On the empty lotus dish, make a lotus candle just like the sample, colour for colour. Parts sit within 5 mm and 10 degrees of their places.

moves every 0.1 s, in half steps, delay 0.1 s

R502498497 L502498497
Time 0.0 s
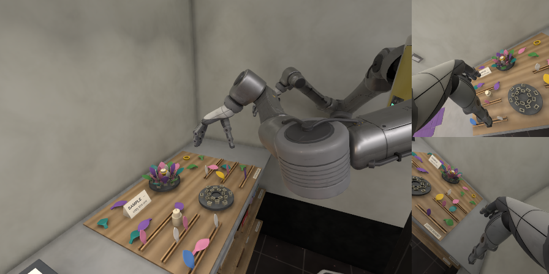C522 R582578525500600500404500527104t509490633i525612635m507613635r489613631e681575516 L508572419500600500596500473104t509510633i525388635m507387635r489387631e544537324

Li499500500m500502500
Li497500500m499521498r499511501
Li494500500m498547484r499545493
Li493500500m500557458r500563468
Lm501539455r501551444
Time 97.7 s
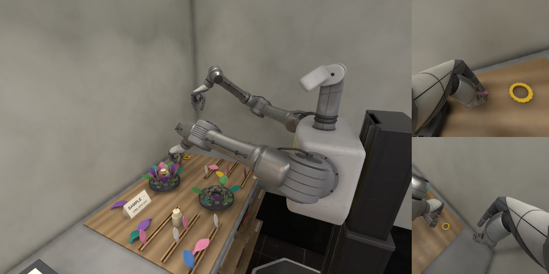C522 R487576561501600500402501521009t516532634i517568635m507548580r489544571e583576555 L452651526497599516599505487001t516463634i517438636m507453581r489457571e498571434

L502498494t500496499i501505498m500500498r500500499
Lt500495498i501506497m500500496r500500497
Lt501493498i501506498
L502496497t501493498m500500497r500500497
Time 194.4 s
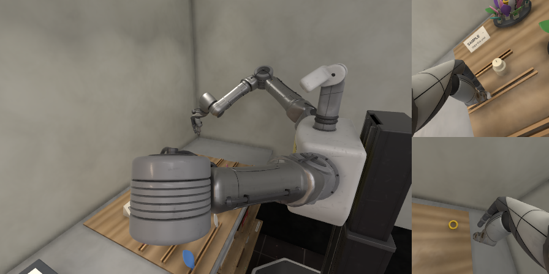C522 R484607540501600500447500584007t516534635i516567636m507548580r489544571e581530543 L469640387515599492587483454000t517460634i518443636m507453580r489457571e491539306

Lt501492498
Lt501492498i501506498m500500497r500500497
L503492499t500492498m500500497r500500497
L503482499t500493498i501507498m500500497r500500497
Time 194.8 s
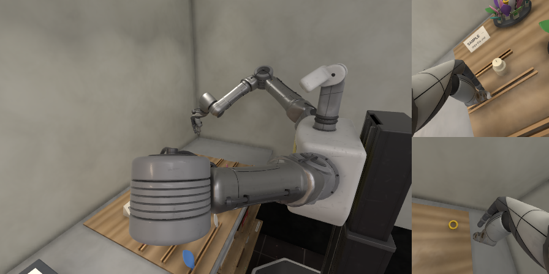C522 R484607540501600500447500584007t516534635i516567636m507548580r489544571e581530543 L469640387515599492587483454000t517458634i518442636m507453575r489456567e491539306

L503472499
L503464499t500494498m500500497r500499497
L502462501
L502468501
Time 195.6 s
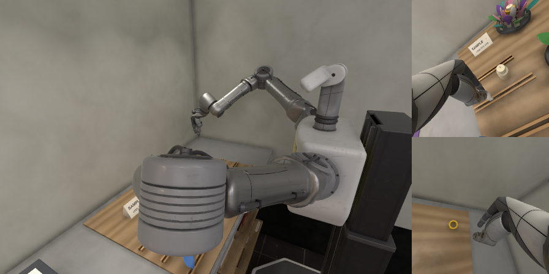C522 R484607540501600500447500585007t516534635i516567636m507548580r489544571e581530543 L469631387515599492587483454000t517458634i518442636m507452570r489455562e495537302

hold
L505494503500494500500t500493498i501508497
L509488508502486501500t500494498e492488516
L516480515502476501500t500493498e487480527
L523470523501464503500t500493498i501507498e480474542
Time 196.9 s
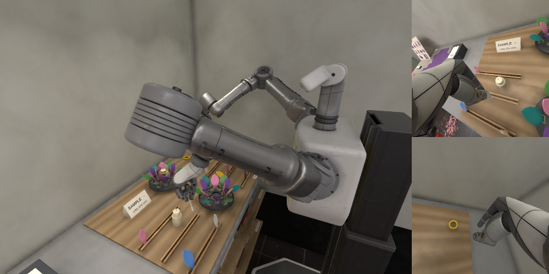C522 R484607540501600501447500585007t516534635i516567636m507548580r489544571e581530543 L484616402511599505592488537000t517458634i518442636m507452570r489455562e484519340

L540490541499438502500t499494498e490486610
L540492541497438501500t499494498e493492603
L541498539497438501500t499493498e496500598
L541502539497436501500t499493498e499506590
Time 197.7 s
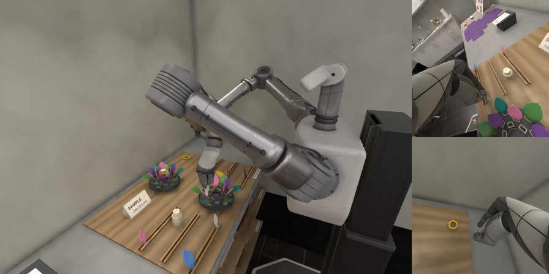C522 R484607540501600500447500585007t516534635i516567636m507548580r489544571e581530543 L499615419500600507528493596000t517458634i518442636m507452570r489455562e483519377

L539524540498436499500t499493498
L539526540498436499500t499493498e494530549
L539530540498438499500t499493498e495532544
L538534537498440499500t499493498e492536538
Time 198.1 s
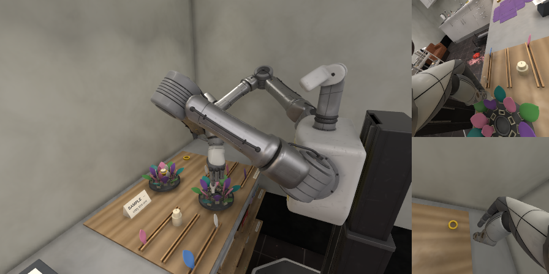C522 R484607540501600500447500585007t516534635i516567636m507548580r489544571e581530543 L507620428497600504483496598000t517458634i518442636m507452570r489455562e482524388

L533534534499446497500t499494498e490536527
L526530526501456498500t499494497
L516526515501472498500t499493497
L510520507503484499500t499493498
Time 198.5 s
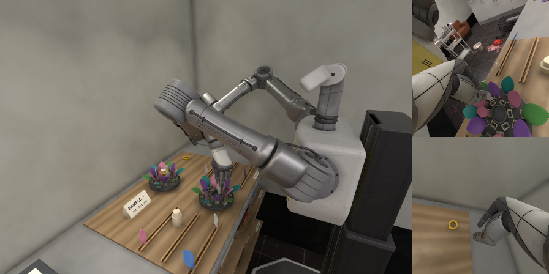C522 R484607540501600500447500584007t516534635i516567636m507548580r489544571e581530543 L513626435496600501450497587000t517458634i518442636m507452570r489455562e481530393

L504512501t499493498
L503504499t499493498
L501500498501500498500t499493498
Lt499493498
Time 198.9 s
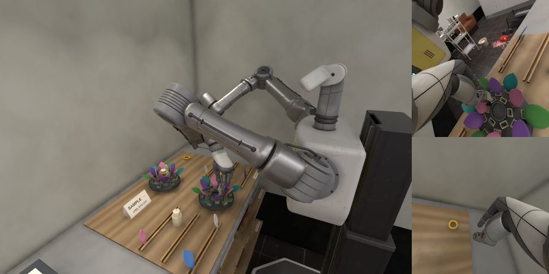C522 R484607540500600500447500584007t516534635i516567636m507548580r489544571e581530543 L514629435496600502446497584000t517458634i518442636m507452570r489455562e481531393

Lt499493498
L501504498498504496500t499493498
L501510498496506495500t499493498
L501514498495504497500t499493498
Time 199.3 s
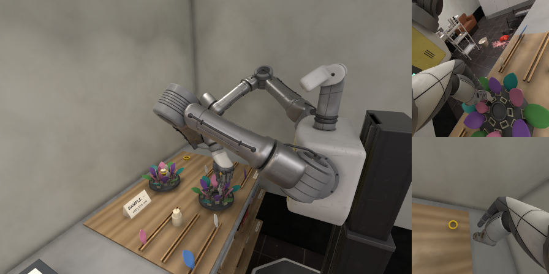C522 R484607540500600500447500585007t516534635i516567636m507548580r489544571e581530543 L514630435498600501447499585000t517458634i518442636m507452570r489455562e480533394

L499514497t499493498
L499514497t499494498
L499512497t499494498
L501510498t499493498
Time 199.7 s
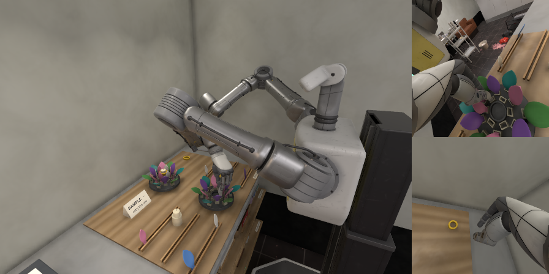C522 R484607540501600500447500584007t516534635i516567636m507548580r489544571e581530543 L514633435499600499448501586000t517458634i518442636m507452570r489455562e480535396

L501510498t499493498
Lt499493498
Lt499493498
Lt498493498
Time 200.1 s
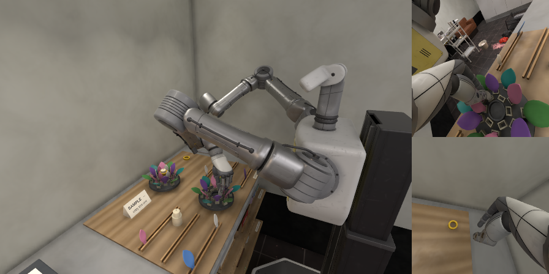C522 R484607540501600500447500584007t516534635i516567636m507548580r489544571e581530543 L514635436499600499448501586000t517458634i518442636m507452570r489455562e480536396

Lt498493498
Lt498493498i501508497
Lt498493498
L501498496t498493497
L500498493t498493497
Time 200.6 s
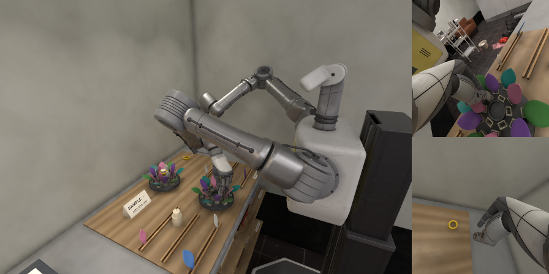C522 R484607540501600500447500585007t516534635i516567636m507548580r489544571e581530543 L514634436499600499448501586000t517458635i518442636m507452570r489455562e479536396

Lt498494497
Lt498493498
L501500498t498493498
Lt498493498
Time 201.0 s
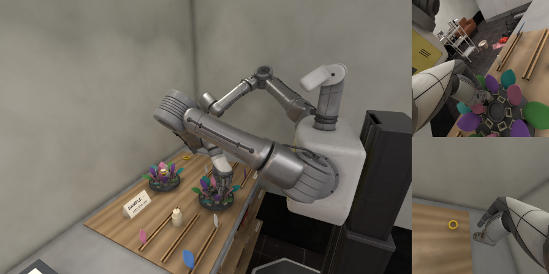C522 R484607540501600500447500584007t516534635i516567636m507548580r489544571e581530543 L514634435499600499448501586000t517458634i518442635m507452570r489455562e479536396

Lt499496499i501504499
L501500498501500498500t500500499i500501500
Lt500501500i500499500
Lt500501500
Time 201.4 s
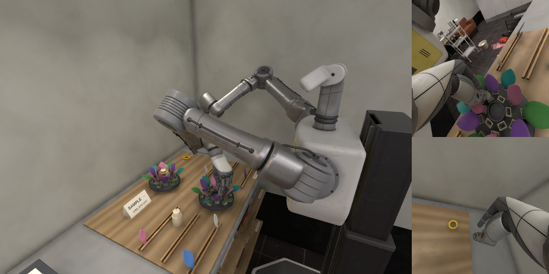C522 R484607540500600500447500584007t516534635i516567636m507548580r489544571e581530543 L514635435500600499448501586000t517459634i518442636m507452570r489455562e479536396

L501496496501500503500t500501500i500499500
L502492497t500501500i500499500
L501486498t499504500i499496500
L501480498m500500501
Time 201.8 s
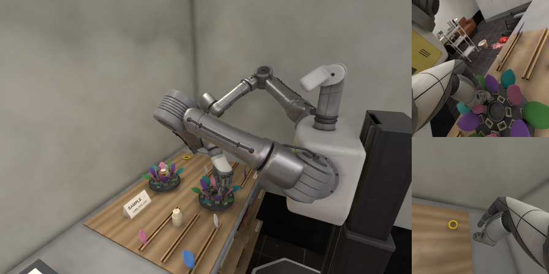C522 R484607540501600500447500584007t516534635i516567636m507548580r489544571e581530543 L514634435499600499448500586000t517461634i518441636m507452570r489455562e480535395

L501474498i499495500m500501505r500501504
L502468497m500500504r500501506
L501472498m500499504r500501506
Lm500499503r500501505
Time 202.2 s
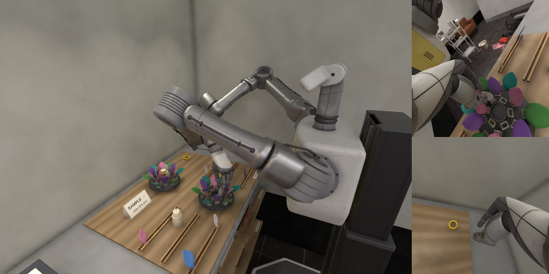C522 R484607540501600500447500584007t516534635i516567636m507548580r489544571e581530543 L514628435499600499448500586004t516464634i517436636m507452574r489456567e480532393

hold
Lm500500502
L501498496m500500502
L500492493500498500500t500502500i500497500
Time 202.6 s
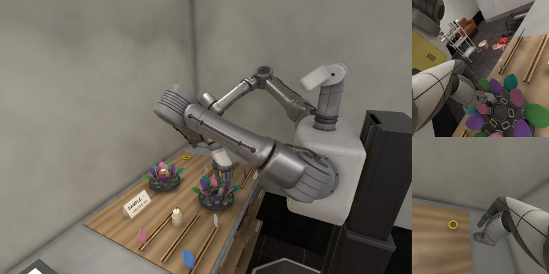C522 R484607540501600500447500584007t516534635i516567636m507548580r489544571e581530543 L514628435499600499448500586005t516464634i517435636m507451577r489457571e480532393

L499484487498496499500m499501501
L493484467497486498500m499501501
L486492438494472494500t500501500m500501501e479498434
L477500411493460493500m500501501
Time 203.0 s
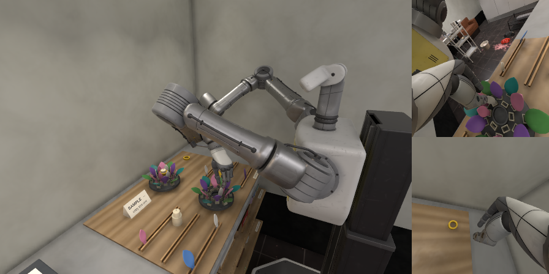C522 R484607540500600500447500584007t516534635i516567636m507548580r489544571e581530543 L513625431500600498442502582007t516466634i517433636m506452579r489457571e478530385

L472504396492452490500
L472508393490452489500
L476510401493456488500
L482512421494464491500
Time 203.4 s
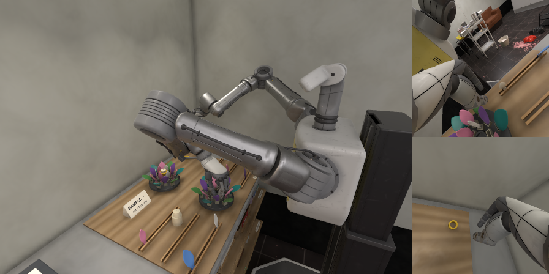C522 R484607540501600500447500584007t516534635i516567636m507548580r489544571e581530543 L507626410509599494420511559008t516466634i517432636m507453580r489457571e474533359

L489516452496478495500
L495516478497490498500
L500508493498496499500
hold
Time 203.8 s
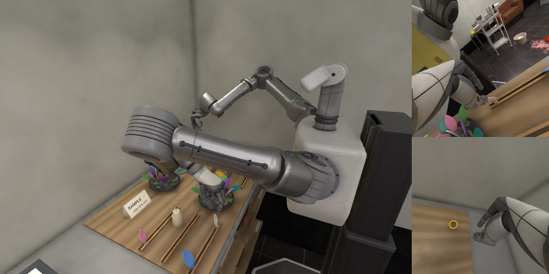C522 R484607540501600500447500585007t516534635i516567636m507548580r489544571e581530543 L505630401513599493412515546008t516466634i517432636m507453580r489457571e473536350

hold
hold
L502520501
L502540501500502500500
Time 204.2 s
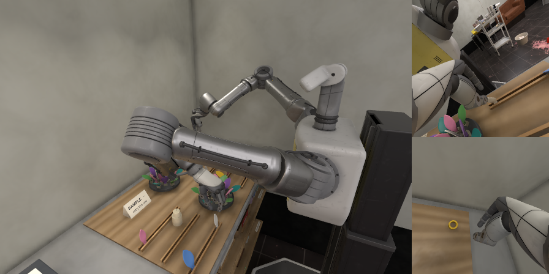C522 R484607540500600500447500584007t516534635i516567636m507548580r489544571e581530543 L506631401513599493412515546008t516466634i517432636m507453580r489457571e473537351

L502546501
L501538498
L501528498
L501516498
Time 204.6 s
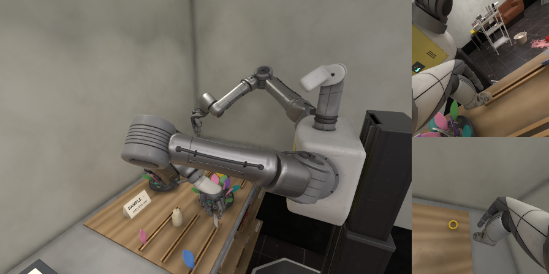C522 R484607540501600500447500584007t516534635i516567636m507548580r489544571e581530543 L505639401514599493413515546008t516466634i517432636m507453580r489457571e470542354

L503506499
hold
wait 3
Lt500499500i500502500
Lt501496500i500505500
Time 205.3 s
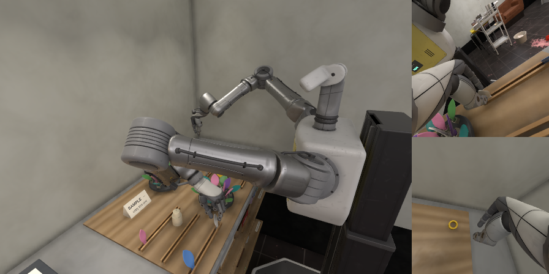C522 R484607540501600500447500585007t516534635i516567636m507548580r489544571e581530543 L506640401513599493413515546007t516466634i517433636m507453580r489457571e470543354

Li500506500
Lt501496500i501506500
Lt501496500i501506500
Li501506500
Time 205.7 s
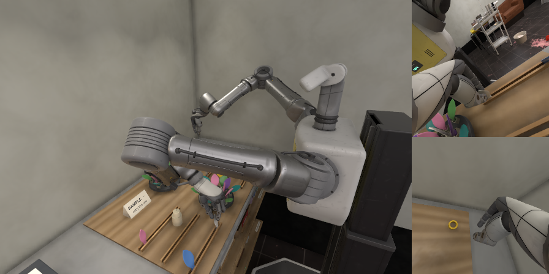C522 R484607540501600500447500584007t516534635i516567636m507548580r489544571e581530543 L506640401513599493413515546000t517461634i518440636m506453580r489457571e470543354

Lt500496500i500505499
Lt500498500i500502499
Lt500497499i501506498
Lt500494497i501509497m500500497r500500497
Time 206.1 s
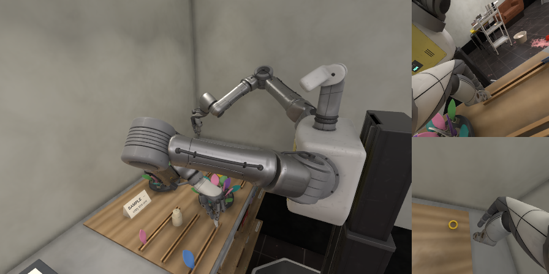C522 R484607540501600500447500584007t516534635i516567636m507548580r489544571e581530543 L506640401513599493413515546000t517459634i518442636m506453580r489457571e470543354

Lt500494498
Lt500493498m500500496r500500497
L501496498t500494498m500500497r500500497
L501488498t500494498m500500497r500500497
L501478498t500494498m500500497r500500497
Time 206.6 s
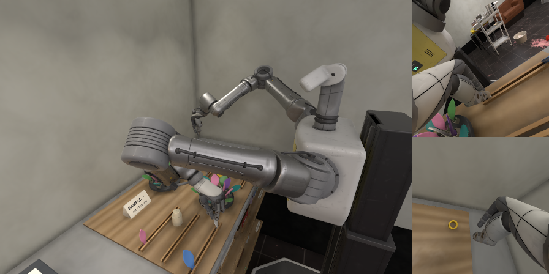C522 R484607540501600500447500584007t516534635i516567636m507548580r489544571e581530543 L506640401513599493413515546000t517459634i518443636m506453575r489457566e470543354

L501466498
L503460499t500493498m500500497r500499498
L503464499
L501474498t500493498m500499498r500499499
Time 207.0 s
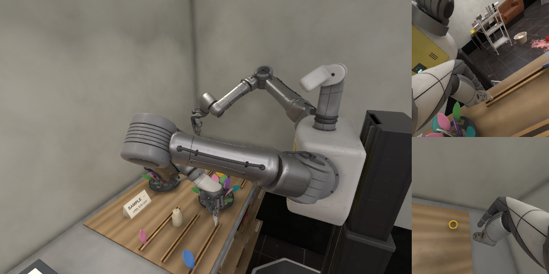C522 R484607540501600500447500584007t516534635i516567636m507548580r489544571e581530543 L506633401513599493413515546000t517459634i518444636m507453571r489456563e472539351

L501486498t500493498r500499499
hold
hold
hold
hold
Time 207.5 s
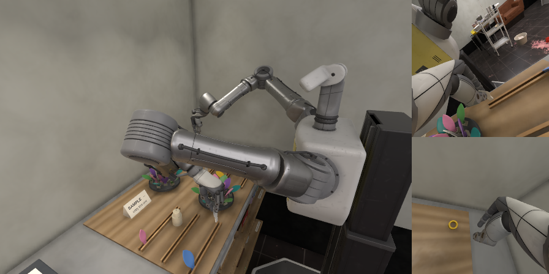C522 R484607540501600500447500584007t516534635i516567636m507548580r489544571e581530543 L506631401513599493413515546000t517459634i518444636m507452570r489455562e472538351

L501490506500496500500
L498478513500494500500
L497460527500488500500
L495446540502482501500
L492434559501474503500
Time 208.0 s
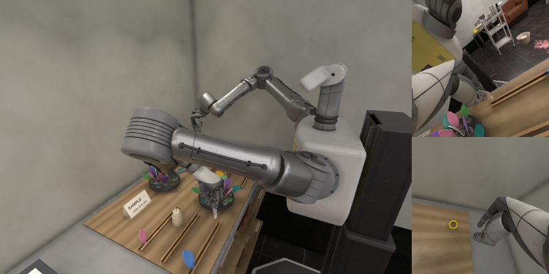C522 R484607540501600500447500584007t516534635i516567636m507548580r489544571e581530543 L505625405514599494410515541000t517459634i518444636m507452570r489455562e474535351

L491434576501468503500e511470524
L490456589501462503500
L489484598501458503500
L487520597501458503500
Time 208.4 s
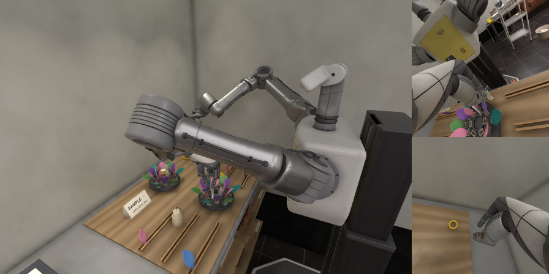C522 R484607540500600500447500585007t516534635i516567636m507548580r489544571e581530543 L502614422513599497403513518000t517459634i518444636m507452570r489455562e475531357

L489544591502460504500
L491556573502466504500
L494556553503474502500
L497546529503486502500t500493498r500499500
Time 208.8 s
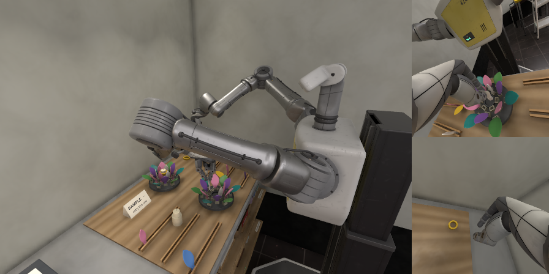C522 R484607540501600500447500584007t516534635i516567636m507548580r489544571e581530543 L500623439511599499401511492000t517459634i518444636m507452570r489455562e472538367

L500532512503492502500t500493498e495520516
L501516503t500493498
L503506499t500493498
Lt500493498
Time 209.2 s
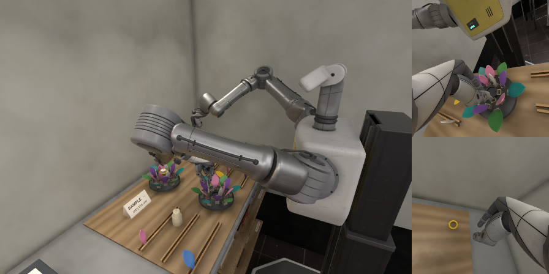C522 R484607540501600500447500584007t516534635i516567636m507548580r489544571e581530543 L499629443511599501401511487000t517459634i518444636m507452570r489454562e471540368

Lt500493498
Lt500493498
L501504498501498498500t500493498
L501510498t500493498
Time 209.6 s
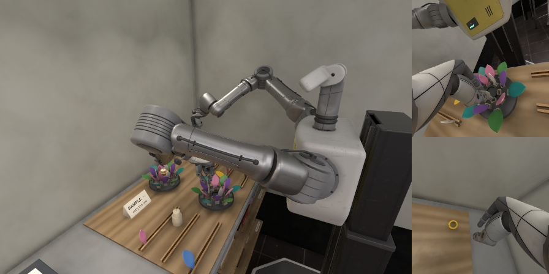C522 R484607540501600500447500584007t516534635i516567636m507548580r489544571e581530543 L499629443511599502401511487000t517459634i518444636m507452570r489454562e471540368

L499514497t500493498
L501514498500498500500t500493498
L501514498t500493498
L501512498t500493498
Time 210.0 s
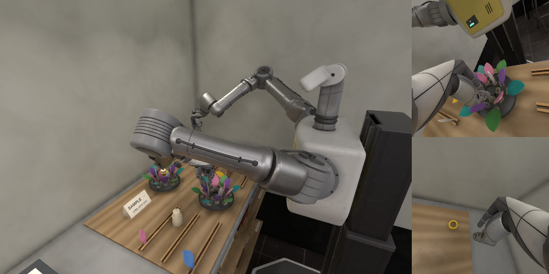C522 R484607540501600500447500584007t516534635i516567636m507548580r489544571e581530543 L499633443512599502402512486000t517459634i518443636m507452570r489454562e470542368

L501510498t500493498
L501508498t500493498i501507498
Lt500493498
Lt500493498
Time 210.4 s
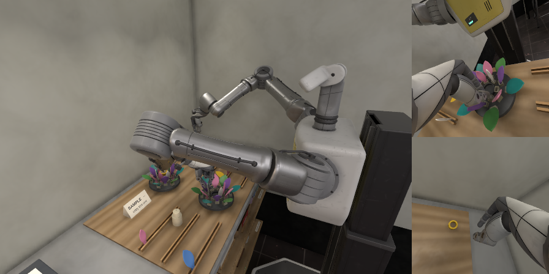C522 R484607540501600500447500584007t516534635i516567636m507548580r489544571e581530543 L499634443512599502402512486000t517459634i518443636m507452570r489454562e470544369

L504498498t500493498
Lt500493498
L501500498t500494498i501506498
Lt500498499i500502499
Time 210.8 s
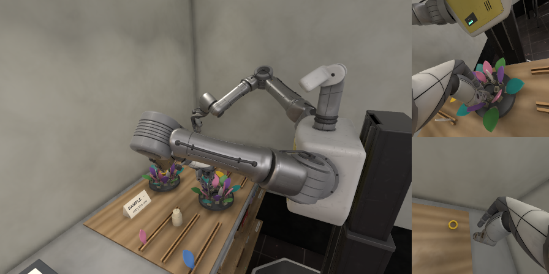C522 R484607540501600500447500584007t516534635i516567636m507548580r489544571e581530543 L499635443512599502402512486000t517459634i518444636m507452570r489454562e470544369

Lt500501500i500499500
hold
Lt500501500i500499500
L501494498t500501500i500499500
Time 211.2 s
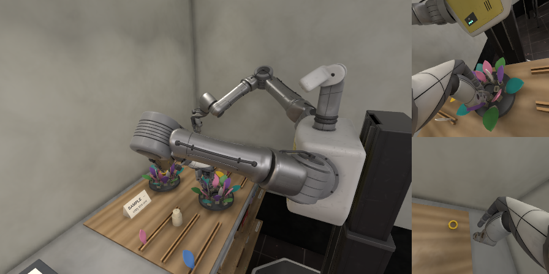C522 R484607540501600500447500584007t516534635i516567636m507548580r489544571e581530543 L499635443512599502402512486000t517461634i518442636m507452570r489454562e470544369

L501490498t500503500i500497500
L501482498t499505500i499493500m500500502r500501503
L501476498t499504500m500501505r500502505
L499470497t500501500m500500505r500502506
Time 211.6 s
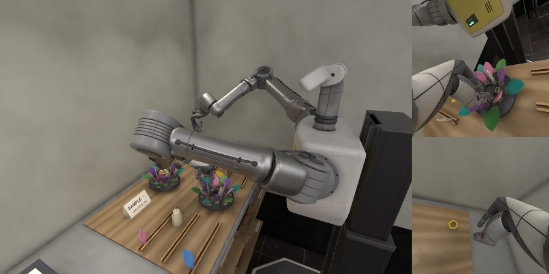C522 R484607540501600500447500584007t516534635i516567636m507548580r489544571e581530543 L499632443511599502402512486005t516465634i517437636m507452573r489455565e470542368

L498470499t500499500m500499504r500501505
L498478499t500498500m500500502r500501504
Lm500500502
Lm500500502
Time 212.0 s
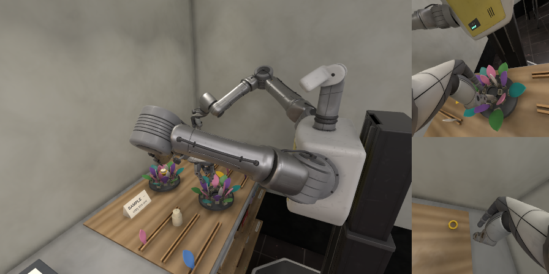C522 R484607540501600500447500584007t516534635i516567636m507548580r489544571e581530543 L498627443512599502402512486004t516464634i517435636m507452577r489457571e471540367

Lm500500502
L501498496t500501500i500499499
L495490492500502500500t500503500i500498499m500501501
L485482483500506500500m500501501
L460484459500512500500m500501501
